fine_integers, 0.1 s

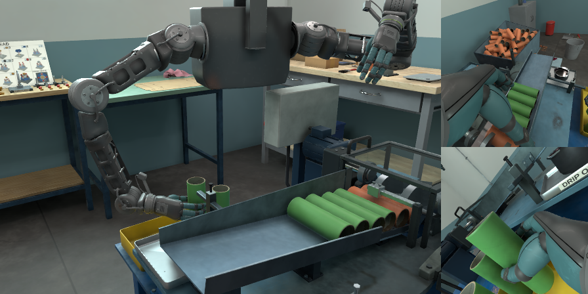R 194 -245 149, -23 95 -21, 97 24 0, 53, tips 15 12 124, 21 80 125, 4 81 125, -13 81 122. L 411 185 579, -25 -32 -91, -84 54 4, 96, tips 15 12 123, 21 -106 124, 4 -106 125, -13 -107 122. Base. Camera 1273 -561 739, -88 33 -33, 35 94 -1
19381,-24504,14879,-11603,-14879,-9411,5326,1548,1229,12426,2123,8015,12539,411,8095,12510,-1255,8116,12151,41073,18469,57853,13230,-24102,2301,9600,1510,1205,12307,2109,-10573,12421,398,-10627,12528,-1252,-10685,12157,0,0,0

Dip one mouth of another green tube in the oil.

20356,-27137,20404,-12588,-15123,-10911,3831,1558,2645,12262,2110,7182,12464,419,7527,12414,-1236,7943,12134,41065,18459,57861,13232,-24105,2293,9600,1510,1204,12307,2109,-10573,12421,397,-10627,12528,-1253,-10684,12157,-5,0,-1
